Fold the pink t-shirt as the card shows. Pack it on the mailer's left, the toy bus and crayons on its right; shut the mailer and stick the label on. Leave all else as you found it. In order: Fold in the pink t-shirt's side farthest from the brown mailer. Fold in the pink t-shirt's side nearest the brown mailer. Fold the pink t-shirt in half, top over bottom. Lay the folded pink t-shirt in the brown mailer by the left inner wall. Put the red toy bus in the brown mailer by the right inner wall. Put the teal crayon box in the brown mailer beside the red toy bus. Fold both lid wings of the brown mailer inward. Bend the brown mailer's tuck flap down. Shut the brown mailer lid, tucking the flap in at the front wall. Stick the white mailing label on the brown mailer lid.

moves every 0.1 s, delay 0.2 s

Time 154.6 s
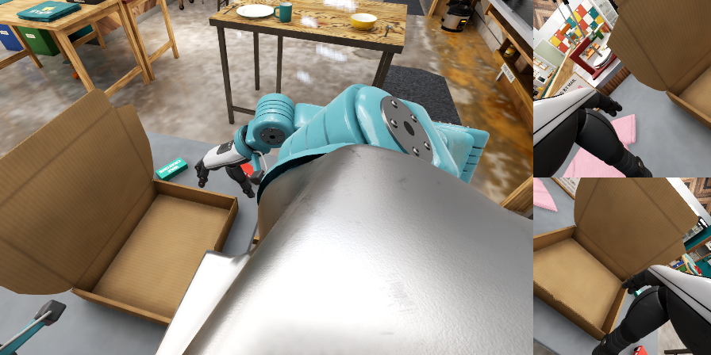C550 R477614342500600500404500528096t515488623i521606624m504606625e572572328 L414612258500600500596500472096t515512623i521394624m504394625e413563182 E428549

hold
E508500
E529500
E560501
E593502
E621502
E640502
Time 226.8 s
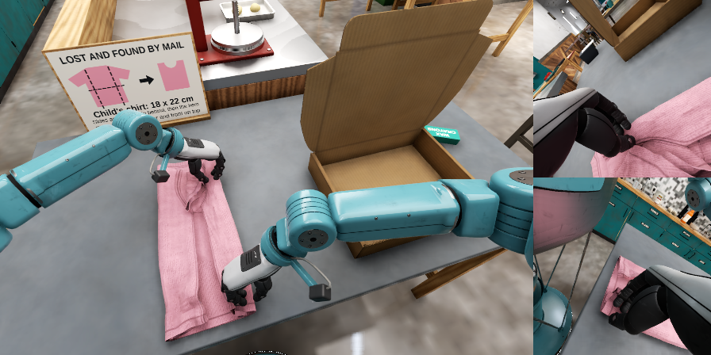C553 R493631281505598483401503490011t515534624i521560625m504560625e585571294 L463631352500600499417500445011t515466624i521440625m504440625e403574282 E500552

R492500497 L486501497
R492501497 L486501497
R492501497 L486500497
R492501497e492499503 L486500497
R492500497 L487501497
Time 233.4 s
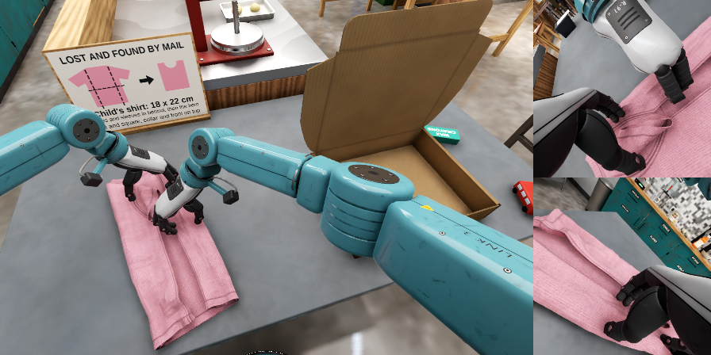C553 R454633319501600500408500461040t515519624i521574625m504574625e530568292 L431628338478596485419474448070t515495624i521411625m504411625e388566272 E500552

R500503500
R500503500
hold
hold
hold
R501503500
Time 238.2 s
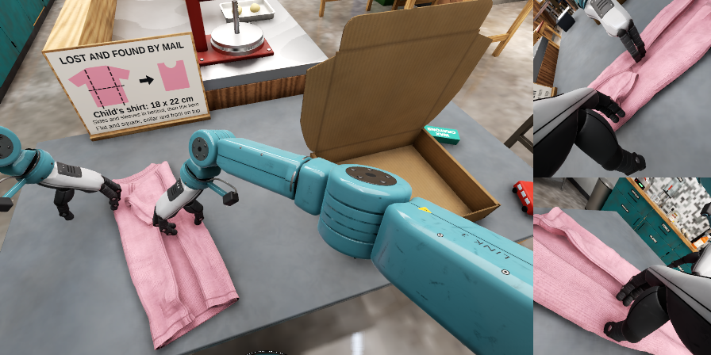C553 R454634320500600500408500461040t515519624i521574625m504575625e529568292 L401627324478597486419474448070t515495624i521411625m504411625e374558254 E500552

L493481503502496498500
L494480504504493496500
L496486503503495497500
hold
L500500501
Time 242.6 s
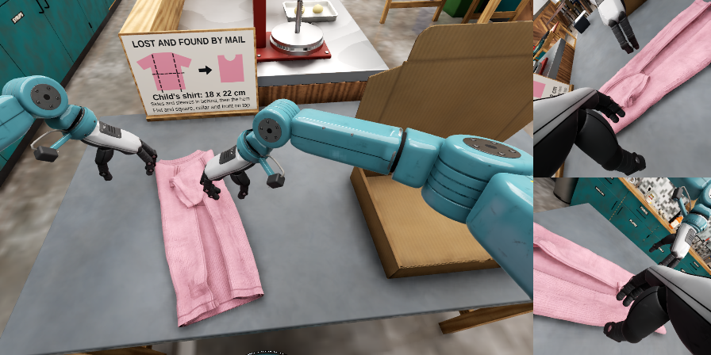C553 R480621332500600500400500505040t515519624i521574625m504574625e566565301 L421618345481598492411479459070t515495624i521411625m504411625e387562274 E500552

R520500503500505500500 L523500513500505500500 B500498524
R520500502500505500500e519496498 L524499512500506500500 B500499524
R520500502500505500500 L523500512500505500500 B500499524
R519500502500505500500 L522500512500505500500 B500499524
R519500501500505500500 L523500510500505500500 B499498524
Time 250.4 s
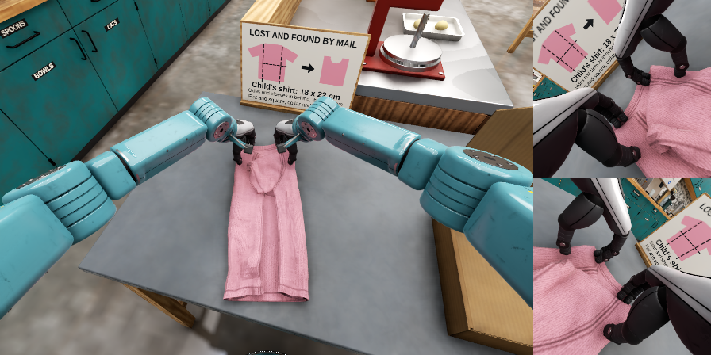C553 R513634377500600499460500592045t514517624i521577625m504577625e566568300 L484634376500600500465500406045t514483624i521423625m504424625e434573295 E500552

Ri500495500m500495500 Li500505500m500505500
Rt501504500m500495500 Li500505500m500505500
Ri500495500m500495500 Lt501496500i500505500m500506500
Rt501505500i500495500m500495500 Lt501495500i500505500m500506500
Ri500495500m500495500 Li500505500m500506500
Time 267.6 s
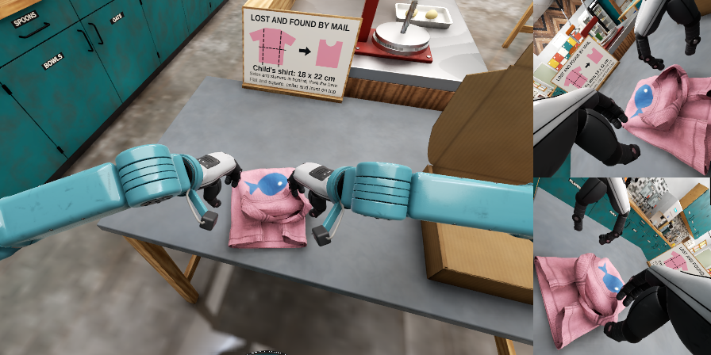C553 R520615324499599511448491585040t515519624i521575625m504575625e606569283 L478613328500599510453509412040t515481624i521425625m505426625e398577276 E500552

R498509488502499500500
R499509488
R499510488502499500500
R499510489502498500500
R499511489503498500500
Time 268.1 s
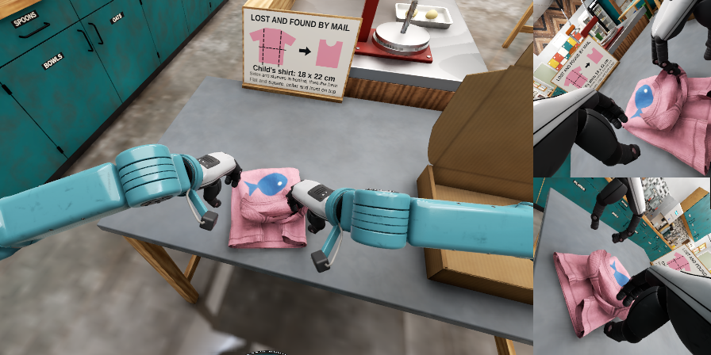C553 R520620317500599512447489584040t515519624i521575625m504575625e606573280 L478613328500599510453509412040t515481624i521425625m505426625e398577276 E500552

R500511489e501505495
R500510491502499500500
R500507494
R500504497
hold
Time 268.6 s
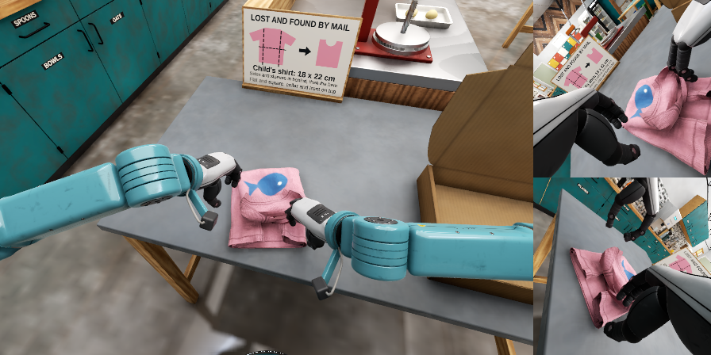C553 R520625312499599517445486582040t515519624i521575625m504575625e607576277 L478613328500599510453509412040t515481624i521425625m505426625e398577276 E500552

hold
hold
R502497497t500494500i500505500m500506500 Lt500506500i500494500m500494500
R504493493499499499500t500488500i500511500m500511500 L499500501499501500500t500512500i500489500m500488500
R505489491497499499500t500484500i500516500m500516500 L498500502499502501500t500517500i500484500m500484500
R506487492496498500500t500482500i500517500m500517500 L498500502499502501500t500518500i500483500m500483500
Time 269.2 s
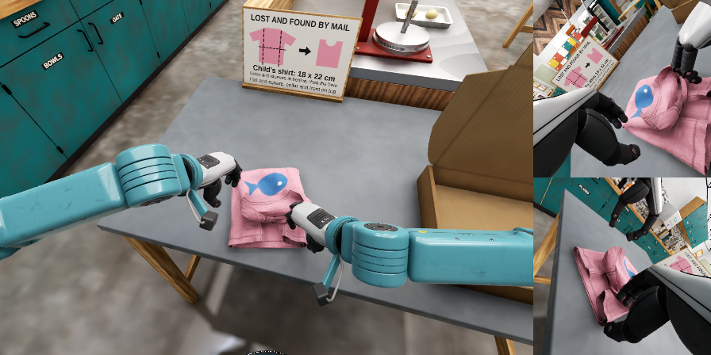C553 R520626310499599517445485582042t515519624i521575625m504576625e607577276 L478613328500599510453509412042t515482624i521424625m505425625e398577276 E500552

R506486494496498500500t500482500i500518500m500518500 L499500502498503500500t500518500i500486501m500482500
R505485498496498500500t500484499m500516500 L499499502498503500500t500515498i500486499m500484500
R504485504495497499500i500508498 L498500502498503500500i500491499
R504485510495497500500 L498501502497503500500
R505487516495497500500 L499500502497503500500
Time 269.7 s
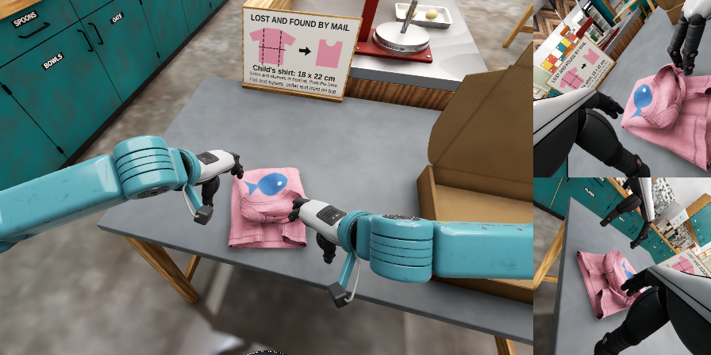C553 R523619307500599511442491581095t515492624i521602625m504602626e611572277 L477612329500600508449506414095t515509624i521399626m504398625e398575277 E500552

R506488520495497500500i500504499 L499500502498503500500
R506491521496497500500 L499500502498503500500t500501500
R506494521496498500500 L499500501498503500500
R504498521e499490506 L500500501498503500500
R502501522 L500501501498503500500
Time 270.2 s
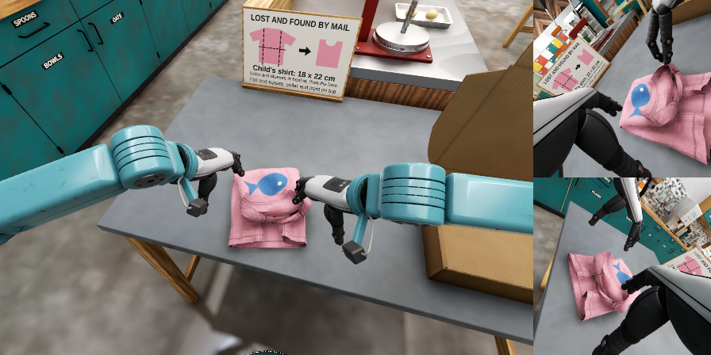C553 R525612315500600502437498578096t515488623i521603625m504607626e613564280 L477613329500600503445503417096t515512623i521394624m504394625e397573277 E500552

R500504523500499500500 L500501500498503500500
R499505525 L500502500
R497505524 L500504500
R496506521 L500506500
R497508517 L501508499
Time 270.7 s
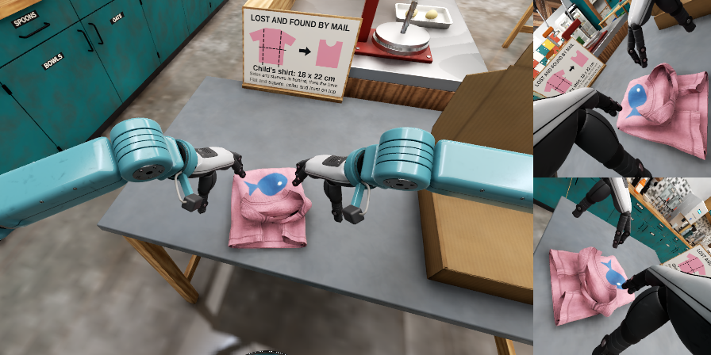C553 R526613327500600499436500577096t515488623i521605625m504607626e611561283 L477613330500600500441500420096t515512623i521394624m504394625e397572278 E500552

R498509512 L502510499
R498512507 L502512499
R499515504 L502512499
R499517502 L502512499
R499518500 L502511500
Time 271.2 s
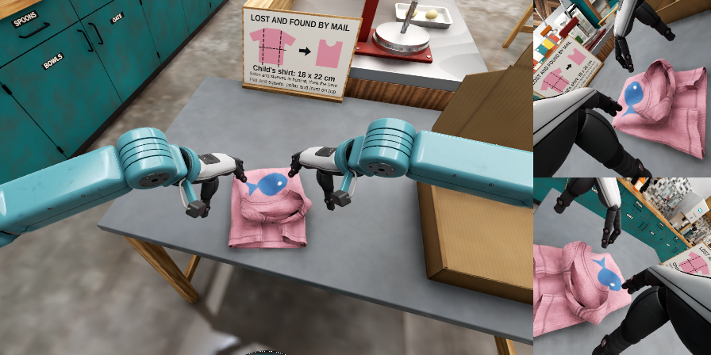C553 R524618335500600499436500577096t515488623i521605625m504607626e606563286 L477618329500600500441500419096t515512623i521394624m504394625e398575277 E500552

R500516500 L501510500
R500512500 L501507500
R500506500
hold
hold
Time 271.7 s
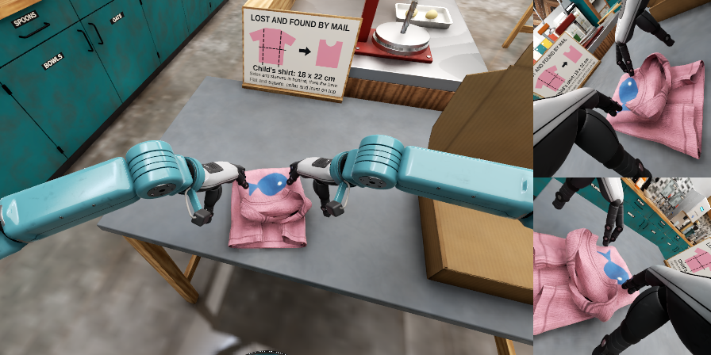C553 R524626335500600500436500577096t515488623i521605625m504607626e605567285 L478623329500600500441500419096t515512623i521394624m504394625e399577276 E500552

hold
R500501495 L500501495e497498500
R500501490e504499498 L500502491
R501500487 L499501489
R500499487 L499501488
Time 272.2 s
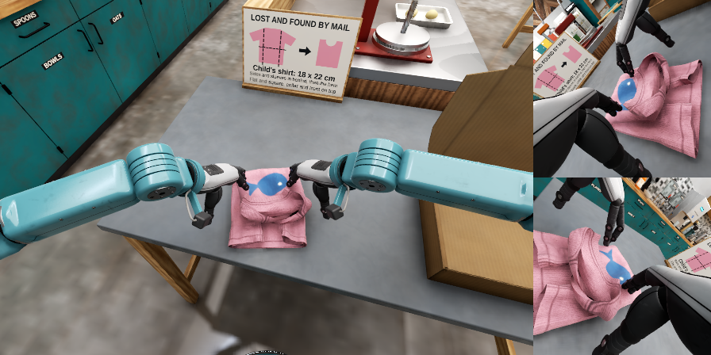C553 R524627334500600500436500577096t515488623i521605625m504607626e605567285 L478624328500600500441500420096t515512623i521394624m504394625e398577276 E500552

R500501487 L499502488
R500501487 L499502489
R500500487 L500501489
R500500487 L500502489
R500501487 L499502489
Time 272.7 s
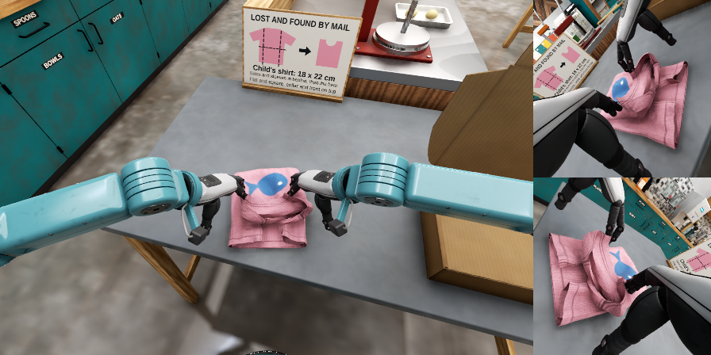C553 R524627327500600500436500577096t515488623i521605625m504607626e608568283 L478624322500600500441500419096t515512623i521394624m504394625e396577273 E500552

R500501487 L499502489
R500500487 L499501489
R500500487 L500502489
R500500488 L500502489
R500501488 L499502489
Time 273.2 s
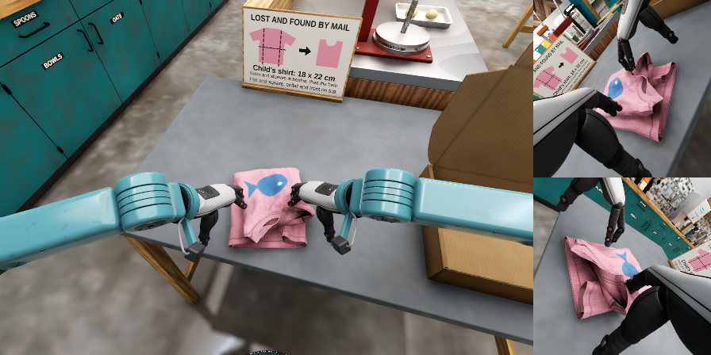C553 R525627320500600500436500577096t515488623i521605625m504607626e610569280 L477625316500600500441500419096t515512623i521394624m504394625e395579270 E500552

R500501487 L499501489
R500501487 L499501490
R501500493 L500501493
hold
R500500500 L500500500
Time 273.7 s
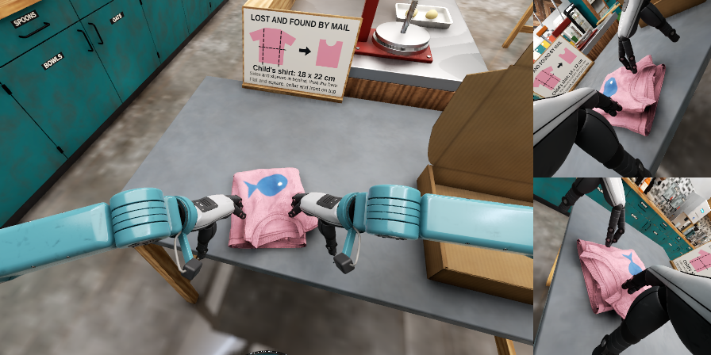C553 R525627314500600500436500577096t515488623i521605625m504607626e611571277 L477626310500600500441500419096t515512623i521394624m504394625e393580268 E500552

hold
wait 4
R500497500t500507502i500497501m500497500 L502497502500502500500t500492502i500502501m500503500
R501493501t500512502i500491501m500491500 L503493505500505500500t500486502i500508501m500508500
R502488503t500515501i500488501m500488500 L505489508500508500500t500484501i500511501m500512500
R503485504t500511500i500489500m500489500e503489504 L506488509500509500500t500488500i500512500m500512500
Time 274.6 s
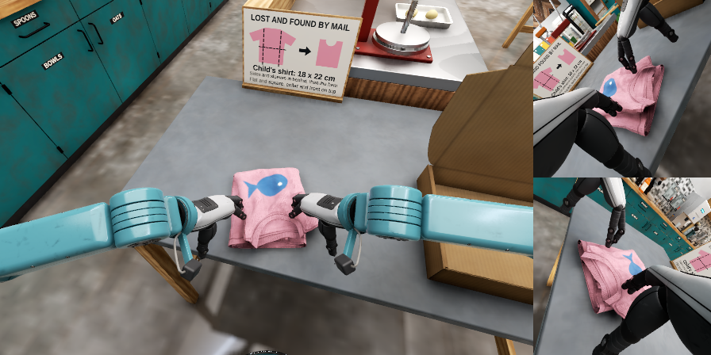C553 R525626313500600500436500577096t515491624i521603625m504605626e611570277 L478625311500600500439500421096t515509624i521396625m504395625e393580268 E500552

R503484504t500508499i500491499m500489499e503488504 L507488510500510500500t500490500i500511500m500512500
R504486505t500499500i500501500m500498500 L508489510500511500500t500489500i500511500m500512500
R504489506t500506500i500497500m500497500 L508493509500512500500t500494500i500512500m500512500
R504491507t500503500m500498500 L508497508500511499500t500496500i500504500m500505500
R505493508i500497500m500495500 L508499508500511499500t500497500i500505500m500505500
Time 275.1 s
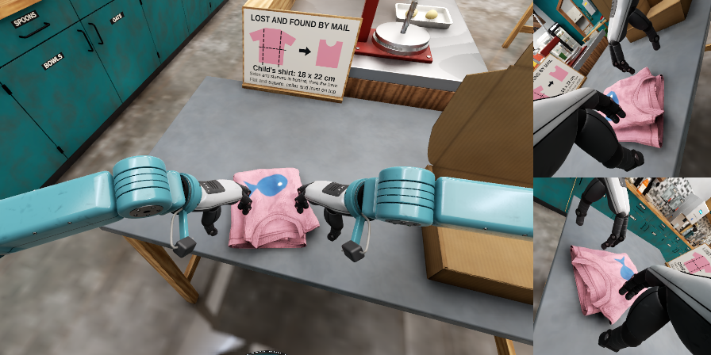C553 R526619316500600500436500577071t515504625i521590626m504591625e613566279 L481619316500600500426500433059t515489625i521415626m505414625e395575274 E500552

R505494509t500501500i500497500m500495500 L508500508501511499500t500498500i500501500m500501500
R505494510t500505500m500498500 L509501508501511499500t501491499i500507499m500503499
R506495511t501514499i500492499m500497499 L509502508500511499500t500500499i500501500m500501500
R506496512t500500499i500499500m500499500 L509502507500511498500t500492499i500506499m500504499
R507496513t500496500 L510502506500511498500t500503500i500498500m500501500
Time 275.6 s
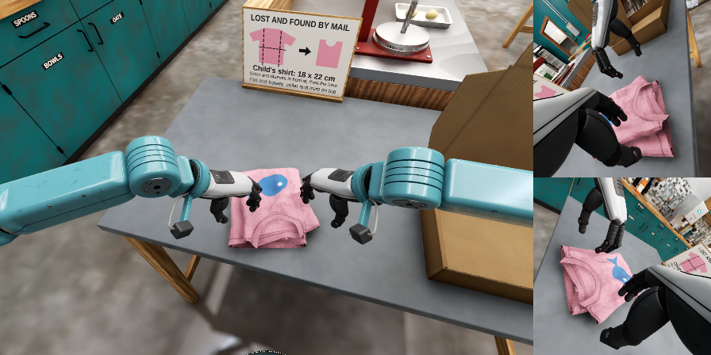C553 R529615320500600500436500577059t515511625i521585626m504586625e614563279 L486619320501600501413502450045t515482624i521423625m505421625e397573278 E500552

R507496514 L509502506500511499500
R507497515 L508503506500511499500
R507497516 L506504505501511499500
R507497517 L504505503501510499500
R508498517 L503511502500507499500e505501503
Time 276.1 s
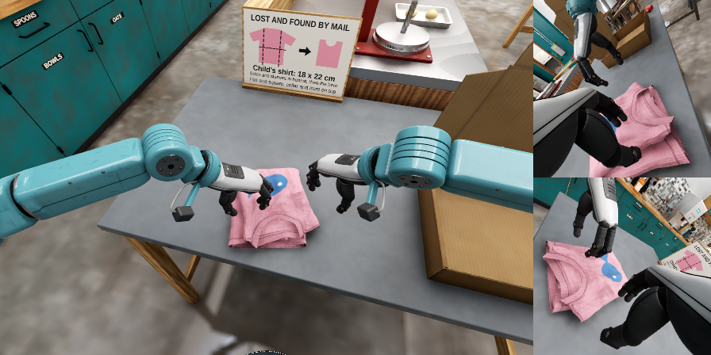C553 R532613328500600500436500577060t515510625i521584626m504585625e615560280 L490621323504600500405504469047t515484624i521422625m505422625e402572282 E500552

R508499516 L502518502e505504501
R507499514 L501520502
R504499510 L501518501
R502500505 L500511500
hold
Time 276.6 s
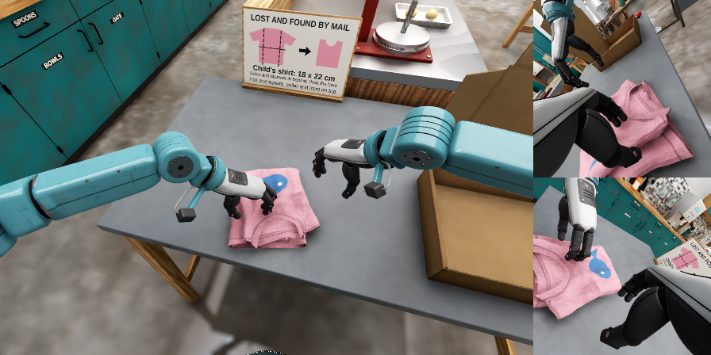C553 R536612336500600500436500577060t515510625i521584626m504585625e614559281 L492628325505600500403505477047t515484624i521422625m505422625e405573284 E500552

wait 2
R500500500
hold
Lt500495500i500505500m500504500
L499501500
L499502500m500504500
L498503500t500496500i500504500m499504500
